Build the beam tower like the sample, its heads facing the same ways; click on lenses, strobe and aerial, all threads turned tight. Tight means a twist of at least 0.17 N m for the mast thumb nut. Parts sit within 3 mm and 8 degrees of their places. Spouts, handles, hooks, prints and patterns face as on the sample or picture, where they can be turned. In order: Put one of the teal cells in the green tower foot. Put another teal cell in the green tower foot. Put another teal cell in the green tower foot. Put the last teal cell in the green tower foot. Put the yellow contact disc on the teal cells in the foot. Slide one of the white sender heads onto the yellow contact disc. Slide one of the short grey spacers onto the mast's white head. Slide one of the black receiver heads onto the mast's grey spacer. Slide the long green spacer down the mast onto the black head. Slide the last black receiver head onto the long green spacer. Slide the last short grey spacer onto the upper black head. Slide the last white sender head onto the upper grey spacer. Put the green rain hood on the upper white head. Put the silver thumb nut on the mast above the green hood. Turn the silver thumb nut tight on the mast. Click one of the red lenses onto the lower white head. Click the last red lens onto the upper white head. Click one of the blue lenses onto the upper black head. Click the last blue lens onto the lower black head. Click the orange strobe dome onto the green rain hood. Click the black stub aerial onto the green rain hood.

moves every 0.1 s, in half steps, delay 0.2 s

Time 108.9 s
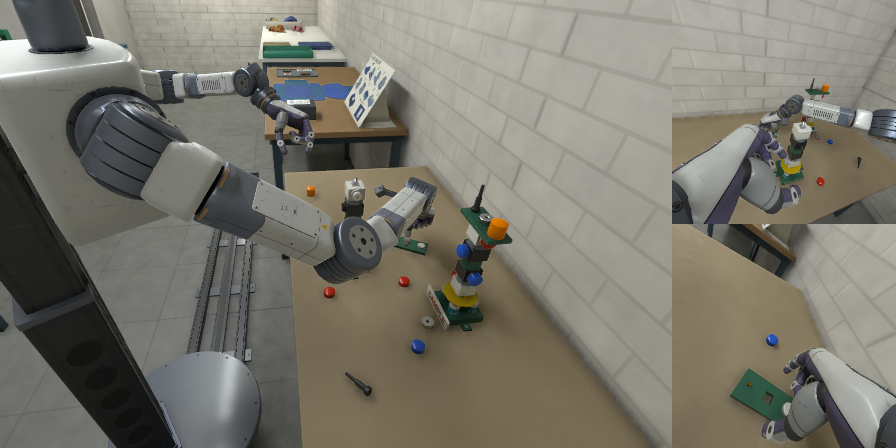C536 R561651454500600500539500592058t515499625i518595626m505548597r490540566l478539560e509593363 L478587454511572431401501485027t515482624i515424625m506456574r490459566l479461559e374569517

Rm501518500
hold
Ri500501500
hold
Li500499500m500500501
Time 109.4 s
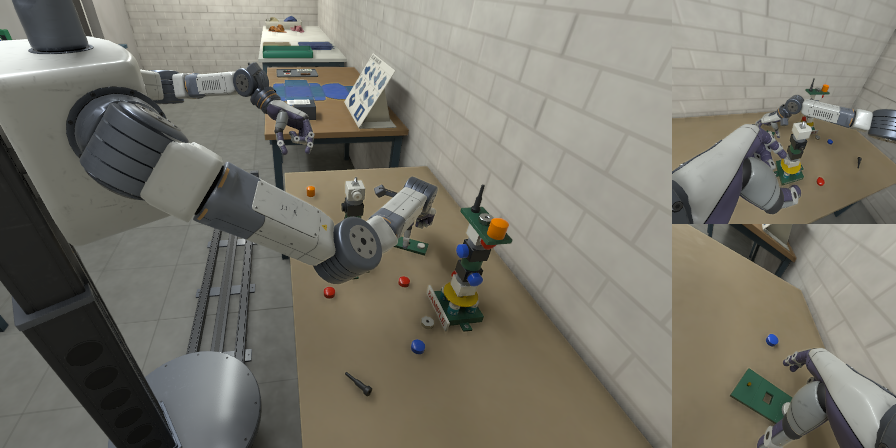C536 R561651454500600500539500592096t515488623i524605624m506605625r490540566l478539560e509593363 L478587454511572431401502485027t515482624i515424625m506456574r490459566l479461559e374569517

Lt500505501i501493501m500500508
Lt500515501i504485501m499492528
Lt500524500i505476500m499465546
Lt500524498i506478498m500443541
Lt500516497i503486497m501453523
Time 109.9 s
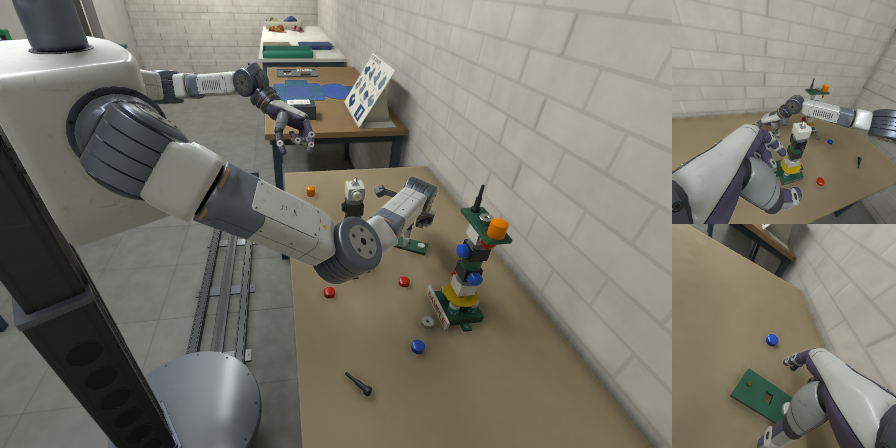C536 R561651454500600500539500592096t515488623i524606624m506606625r490540566l478539560e509593363 L478587454511572431401502485035t515488625i516417626m506456584r490459566l479461559e374569517

Li503495498m501471504
Lm501486500
hold
hold
R503504500t500504501i500498501m500497500
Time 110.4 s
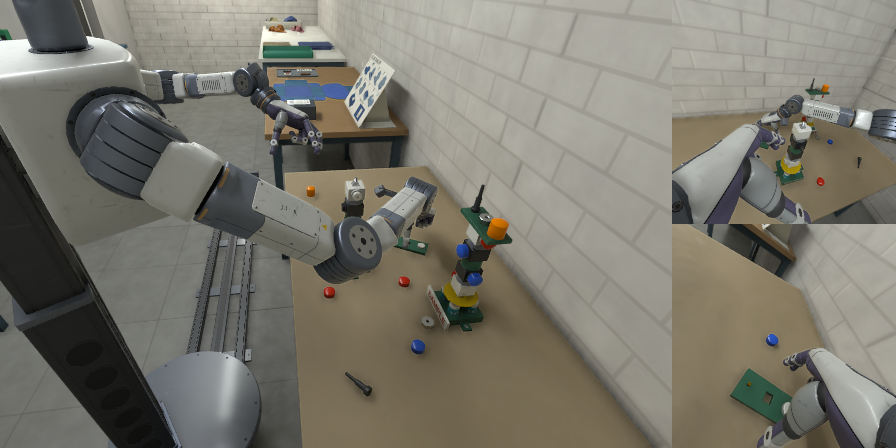C536 R561651454500600500539500592096t515488623i524606624m506606625r490540566l478539560e509593363 L478587454511572431401502485096t515512623i523399626m506398625r490459566l479461559e374569517

R503510500t500516501i500488501m500487500
R501512501
R500512500t500513500i500489500m500487500
R500512500t500505500i500492500m500494501
R500514500t499503500i500495500m500495500
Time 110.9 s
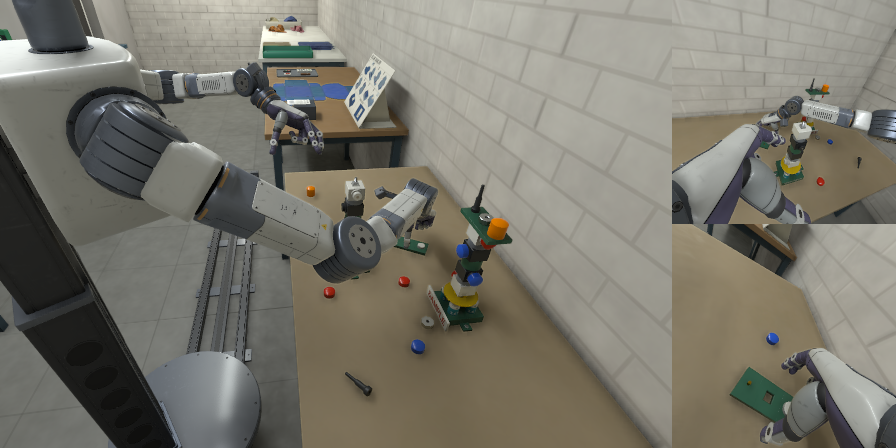C536 R562653454500600500539500592080t515501625i524595626m506596625r490540566l478539560e509594364 L478587454511572431401502485096t515512623i523399626m507394626r490459566l479461559e374569517

R500520500t500502500i500501500m501500500
R500526500t500508500i500501500m500498500r500500499l501500499
R500526500500502500500t500505500i500496500m500495500r500501500l501500500
R500520500t500505500i500496500m500495500
R500512500t500504500i500496500m500495500
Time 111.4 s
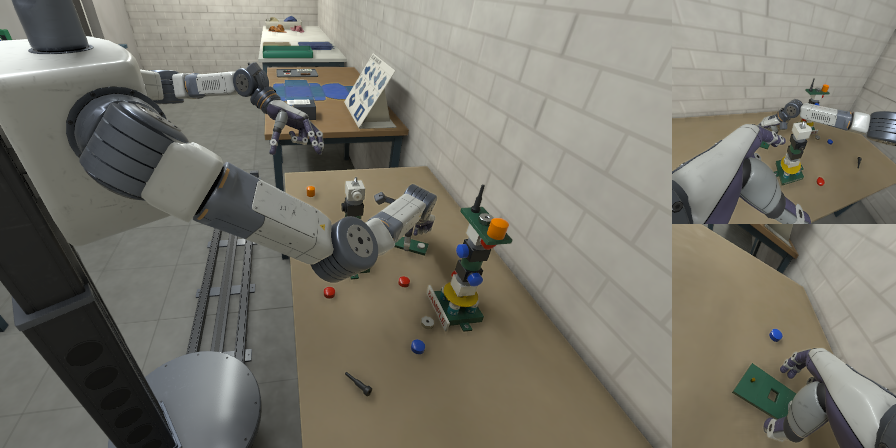C536 R562658454500600500539500592067t515508624i524591626m506589625r490540566l479539560e508595365 L478587454511572431401502485096t515512623i523399626m507394626r490459566l479461559e374569517

Ri500496500m500495500
Rt500504500i500496500m500495500
Ri500496500m500495500 L500500500
Rt500504500i500495500m500495500
Rm500495500
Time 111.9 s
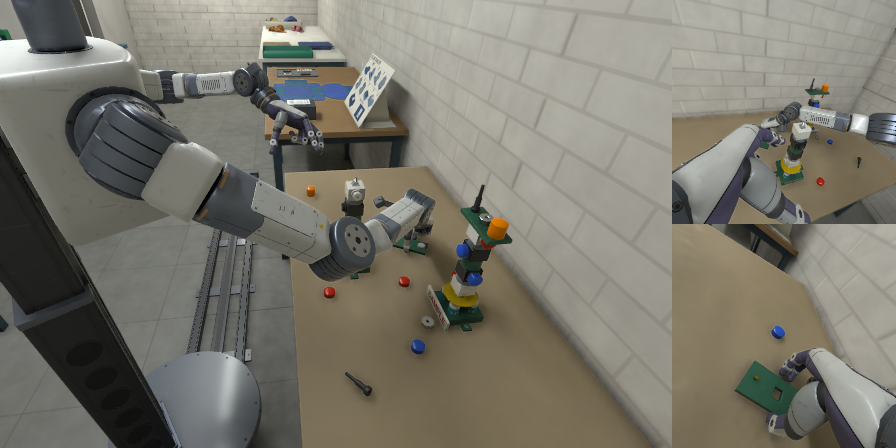C536 R562660454500600500539500592054t515513624i524584626m506581625r490541566l479539560e507595366 L478587454511572431401502485096t515512623i523399626m507394626r490459566l479461559e374569517

Rt500499500i500495500m500495500
R499500499i500495500m500501500
R499484499i500495500m500501500
R500464497i500494500
R500436500501510501500t500503500i500499500m500498500e518484474
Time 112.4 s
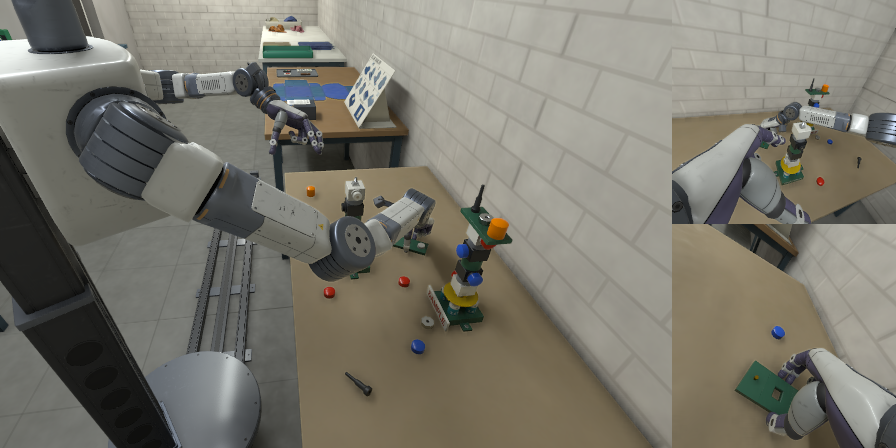C536 R562660454500600500539500592050t515513624i524578626m506577625r490541566l479539560e507595366 L478587454511572431401502485096t515512623i523399626m507394626r490459566l479461559e374568518

R499420499500522500500t501509499i499497499m500496499r500500498l500500499
R487408494500528500500t501515499i499495499m500493499r500500497l500500497
R474406487500530500500t501516498i499493498m500494498
R467408483500532500500i499491499m500493499r500500497l501500497
R462408482500532500500t501515498r500500497l501501497 L500500500
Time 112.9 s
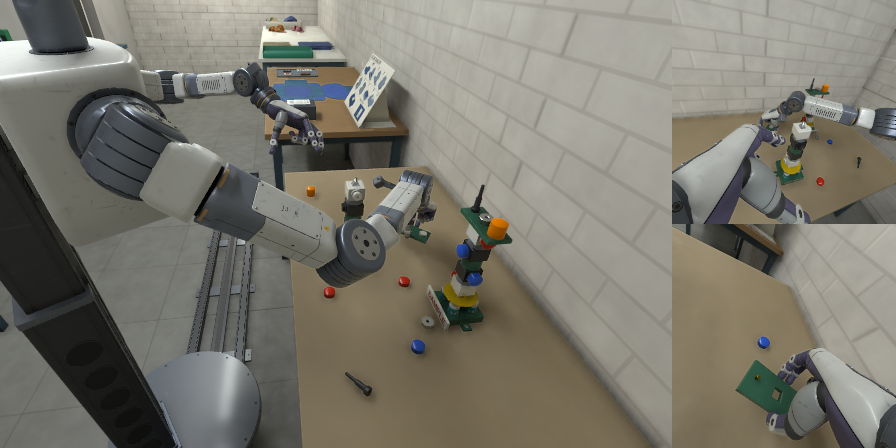C536 R560644454500600500550500586047t515514624i524576625m506576625r490541565l479539559e511592359 L478587454511571431401501485096t515512623i523399626m507394626r490459566l479461559e374569518

R461408481499532501500m500493499
R458412481499532501500m500493498r500500497l500500498
R456412480499532501500l500500498
R453412477500532503500
R451416477499532501500r500501497l500501498
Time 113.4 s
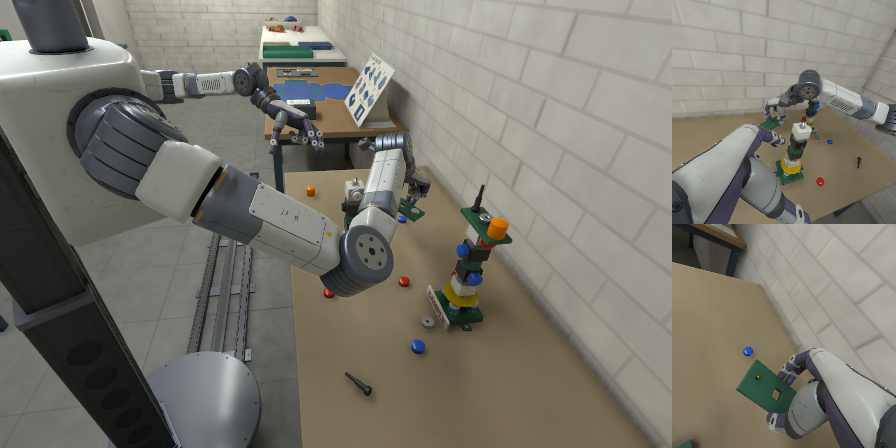C536 R551620449501600500573499569046t515515624i523576626m506576625r490540560l479540554e513590353 L478587454511572431401502485096t515512623i523399626m507394626r490459566l479461559e374569518

R446420476499532501500e511480515
R441424473499530501500
R436428469499530501500
R429436468499532501500r499501499l500501499e508480526
R425446467499530501500e533432508
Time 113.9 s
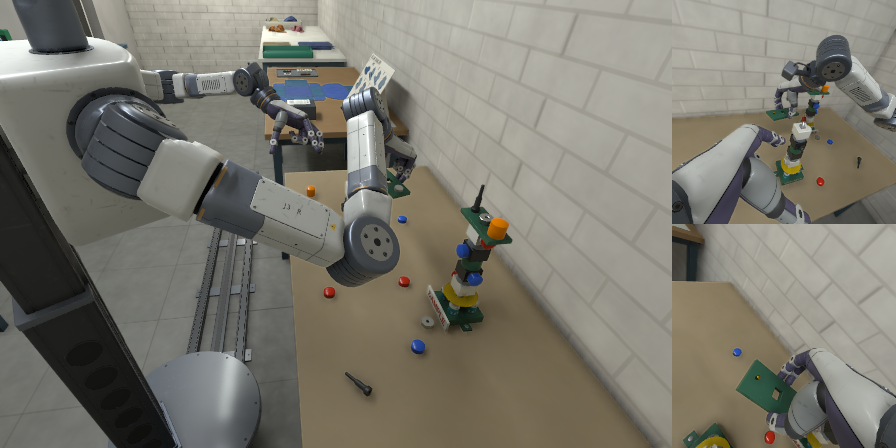C536 R538599442501600501589499545046t515515624i523575626m506575625r490541557l479541552e515586355 L478587454511572431401502486096t515512623i523399626m507394626r490459566l479461559e374569518

R422458467499528501500e555374487
R432474465499526501500e553352477
R459502474497518503500e529396483
R484524488497510503500e511450491
R497526497e504484493
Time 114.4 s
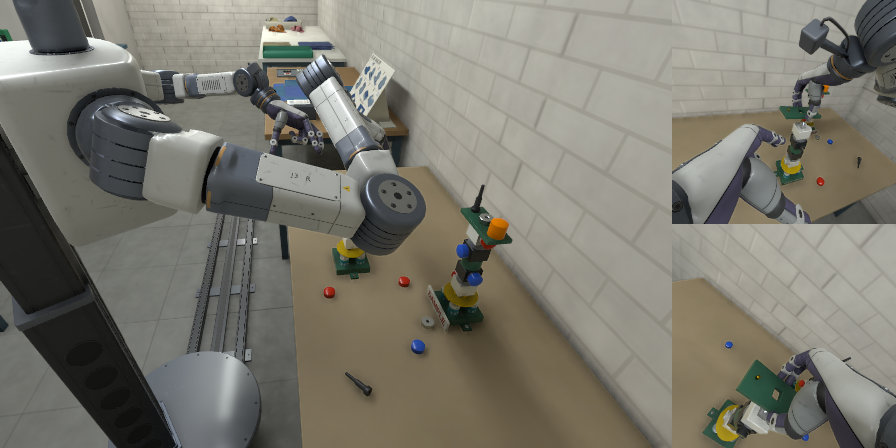C536 R519586434502600502598498520046t515515624i523575626m506575625r490542556l478542551e523565355 L478587454511571431401501485096t515512623i523399626m507394626r490459566l479461559e374569518

hold
hold
hold
hold
hold
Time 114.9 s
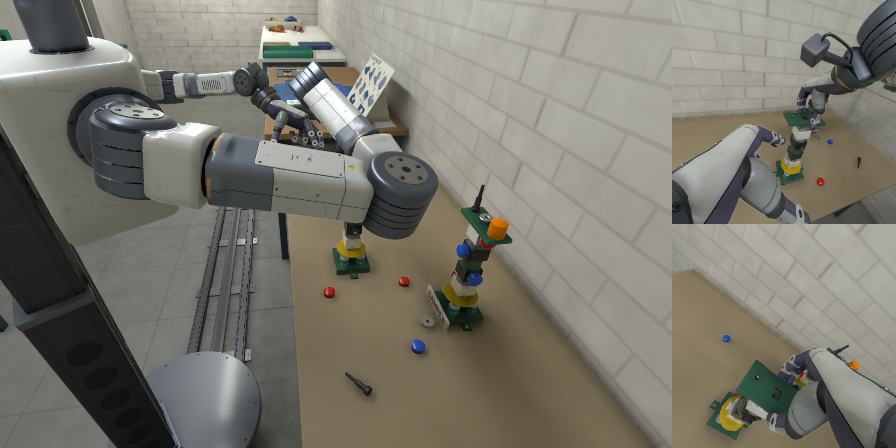C536 R517590432501600501599499516046t515515624i523575626m506575625r490542556l478542551e525559354 L479587454511572431401501486096t515512623i523399626m507394626r490459566l479461559e374569518

hold
hold
hold
hold
hold
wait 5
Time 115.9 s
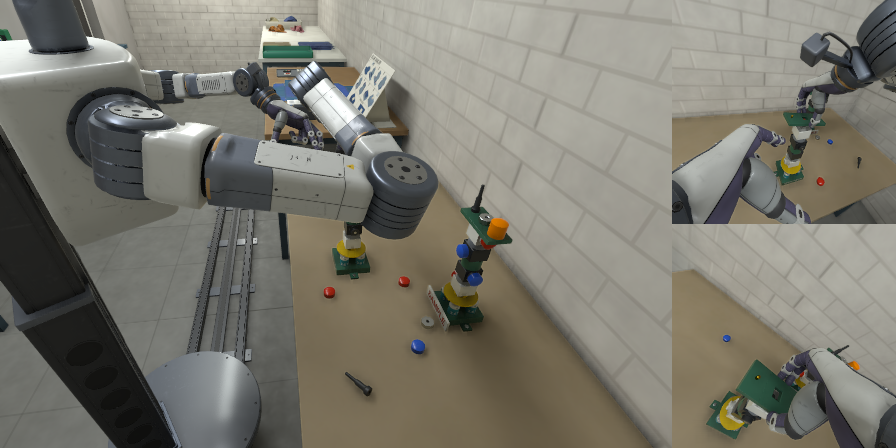C536 R517590432500600501599499516046t515515624i523575626m506575625r490542556l478542551e525559354 L478587454511572431401502485096t515512623i523399626m507394626r490459566l479461559e374569518

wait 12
R500504503493500499500
R499508504487500496500e501486523
R499512504483498495500e503476524
R499512504483498495500e501478525
R499514501e501486514
R500514500e501490501
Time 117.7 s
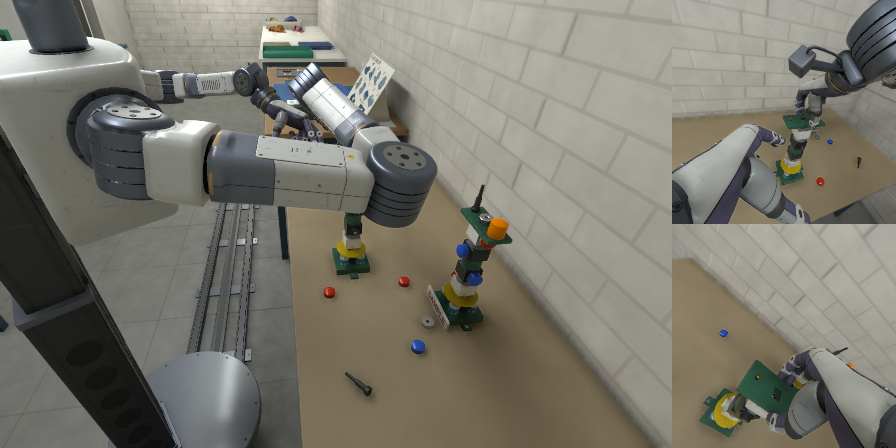C536 R517591433503600491599499517046t515515624i523575626m506575625r490542556l478542551e525556357 L478587455511572431401501485096t515512623i523399626m507394626r490459566l479461559e374569518

R501514499e500488500
R500512500e501490499
R500510500e501488499
R500506500e500490500
Re500492500
